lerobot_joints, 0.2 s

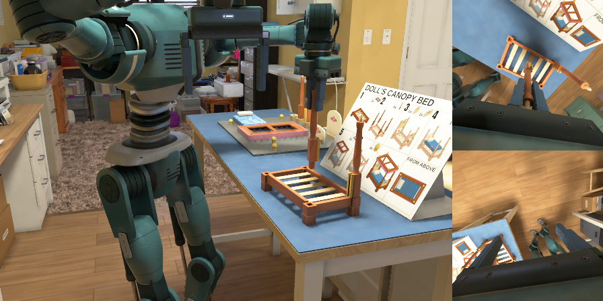R joints 115 60 -94 92 -77 107 -101, 456 -346 360, 0 0 -100, -72 -70 0, 110. L joints 91 21 -81 91 91 -100 136, 468 56 256, 0 1 -100, 92 -39 -1, 16. Torso joints 491. Base. Camera 811 -925 462, -50 81 -30, 85 52 -1
{"right_j1.pos": 115.2, "right_j2.pos": 60.1, "right_j3.pos": -94.5, "right_j4.pos": 92.0, "right_j5.pos": -76.5, "right_j6.pos": 106.8, "right_j7.pos": -100.6, "right_grip.pos": 100, "left_j1.pos": 91.1, "left_j2.pos": 21.4, "left_j3.pos": -80.9, "left_j4.pos": 90.5, "left_j5.pos": 91.1, "left_j6.pos": -100.2, "left_j7.pos": 136.2, "left_grip.pos": 15, "t1.pos": 490.5, "forward.pos": 0.0, "left.pos": 0.0, "turn_left.pos": 0.0}

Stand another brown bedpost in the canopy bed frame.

{"right_j1.pos": 115.2, "right_j2.pos": 60.1, "right_j3.pos": -94.5, "right_j4.pos": 92.0, "right_j5.pos": -76.5, "right_j6.pos": 106.8, "right_j7.pos": -100.7, "right_grip.pos": 100, "left_j1.pos": 91.2, "left_j2.pos": 11.5, "left_j3.pos": -81.7, "left_j4.pos": 80.1, "left_j5.pos": 88.9, "left_j6.pos": -99.2, "left_j7.pos": 142.0, "left_grip.pos": 0, "t1.pos": 490.7, "forward.pos": 0.0, "left.pos": 0.0, "turn_left.pos": 0.0}
